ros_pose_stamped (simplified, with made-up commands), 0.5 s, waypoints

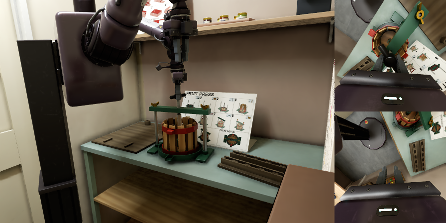R 334 -143 481, 0 0 -100, 99 12 0, 20. L 459 128 294, 0 1 -100, 40 92 1, 34. Base. Camera -76 -865 495, 42 88 -23, 90 -44 -5
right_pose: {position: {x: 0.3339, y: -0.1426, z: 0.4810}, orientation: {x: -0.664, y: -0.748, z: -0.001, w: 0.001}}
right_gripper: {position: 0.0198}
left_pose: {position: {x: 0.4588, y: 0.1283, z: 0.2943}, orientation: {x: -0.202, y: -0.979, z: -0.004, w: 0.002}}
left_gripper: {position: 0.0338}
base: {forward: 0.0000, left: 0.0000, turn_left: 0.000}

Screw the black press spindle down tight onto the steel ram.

right_pose: {position: {x: 0.3335, y: -0.1424, z: 0.4812}, orientation: {x: -0.664, y: -0.748, z: -0.002, w: 0.001}}
left_pose: {position: {x: 0.4579, y: 0.1282, z: 0.2946}, orientation: {x: -0.223, y: -0.975, z: 0.000, w: 0.001}}
left_gripper: {position: 0.0448}
base: {forward: 0.0000, left: -0.0001, turn_left: 0.000}
